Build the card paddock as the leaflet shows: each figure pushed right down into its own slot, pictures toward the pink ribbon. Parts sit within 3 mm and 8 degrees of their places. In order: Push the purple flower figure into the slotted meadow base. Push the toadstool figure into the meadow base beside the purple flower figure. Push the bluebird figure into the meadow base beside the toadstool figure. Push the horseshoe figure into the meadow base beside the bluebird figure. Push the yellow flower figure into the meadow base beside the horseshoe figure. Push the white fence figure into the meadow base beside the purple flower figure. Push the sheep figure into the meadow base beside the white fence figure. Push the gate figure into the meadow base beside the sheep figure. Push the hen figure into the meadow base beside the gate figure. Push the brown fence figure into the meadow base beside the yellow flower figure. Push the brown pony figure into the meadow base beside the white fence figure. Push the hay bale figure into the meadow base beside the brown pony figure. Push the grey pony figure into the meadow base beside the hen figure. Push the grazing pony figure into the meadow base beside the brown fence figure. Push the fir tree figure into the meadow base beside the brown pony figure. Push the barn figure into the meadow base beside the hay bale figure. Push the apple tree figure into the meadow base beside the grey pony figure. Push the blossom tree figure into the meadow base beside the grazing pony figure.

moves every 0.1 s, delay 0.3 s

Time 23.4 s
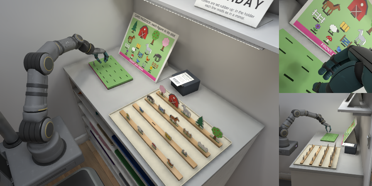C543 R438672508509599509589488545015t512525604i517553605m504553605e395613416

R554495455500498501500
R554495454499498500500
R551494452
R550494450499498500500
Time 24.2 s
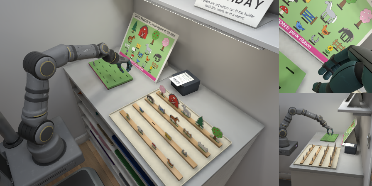C543 R477669476509599508586489549015t512525604i517553605m504553605e406603397

R534500439
R531503437499498501500
R527505435
R523506434499498500500
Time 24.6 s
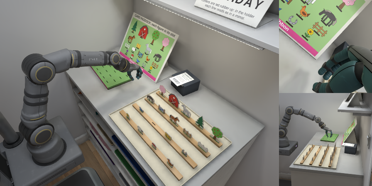C543 R490668457509599507585489551015t512525604i517553605m504553605e409601388

R519506433499498500500
R516506433499498500500
R513506432499498500500
R510506431499498500500
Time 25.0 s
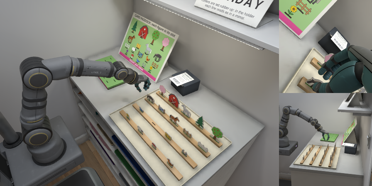C543 R498669438508599507584489553015t512525604i517553605m504553605e410600382

R509506431499498500500
R508506431499498500500
R507507431499498500500
R506507430499497500500
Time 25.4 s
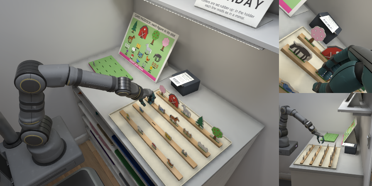C543 R503672415508599507583490554015t512525604i517553605m504553605e409599376

R506506431
R506506434499498501500
R506506442499499501500
R505506452499499501500
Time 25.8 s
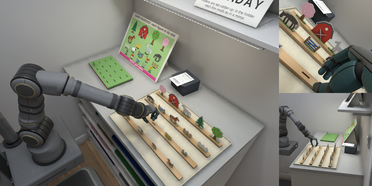C543 R506674391508599506582490557015t512525604i517553605m504553605e410599371

R504506467
R502507479500499500500
hold
hold
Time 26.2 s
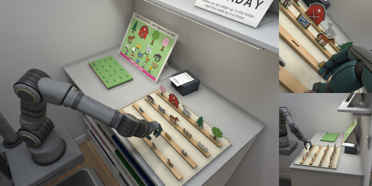C543 R508676372507600506581491558015t512525604i517553605m504553605e414600366

hold
hold
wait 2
R500501501
hold
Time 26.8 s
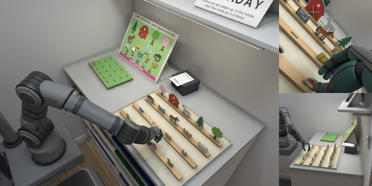C543 R508677368507600506580491559015t512525604i517553605m504553605e416601365

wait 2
R501501500
R502507501
R503515501500501500500
R503518502
R502517501
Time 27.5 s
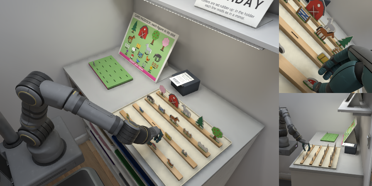C543 R508678368507600506580491559015t512525604i517553605m504553605e416601365

R501511501
R500505500
hold
hold
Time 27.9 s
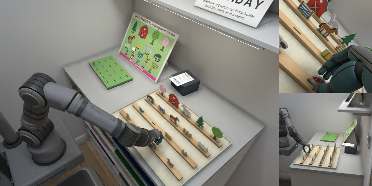C543 R509683369507600506581491558015t512525604i517553605m504553605e419603364

hold
Rt500505500i500495500m499495500
hold
Rt500505500i500495500m500495500
Rt500505500i500495500m500495500
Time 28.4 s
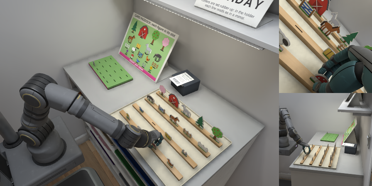C543 R509684369507600506581491558015t512526604i517553605m504553605e419603364

Rt500505500i500495500m500495500
Rt500505500i500494500m500495500
Rt500502499i500498499m500499499
Rt501507497i500495498m500498498
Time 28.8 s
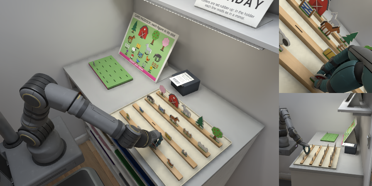C543 R509684369507600506581491558002t512532605i518547606m503547606e419603364

Rt502513495i499493497m500497498
Rt502514494i499492496m501496498
Ri499491496m501495498
Rt501513495
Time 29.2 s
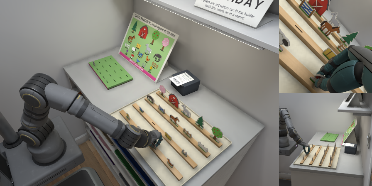C543 R509684369507600506581491558000t513533604i518545606m503545605e419603364

R501498500
R501496500
R501491500
R500485500
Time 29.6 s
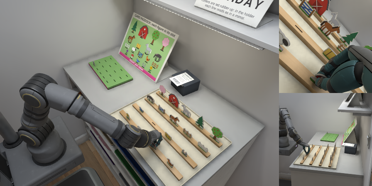C543 R509684369507600506581491558000t513534604i517544605m504545605e419603364

R500482500
R500484501
R500489501
hold
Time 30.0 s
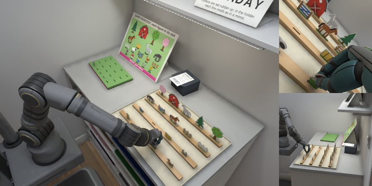C543 R509680369507600506581491558000t513534604i517544605m504545605e417602364

R500497500
hold
hold
hold
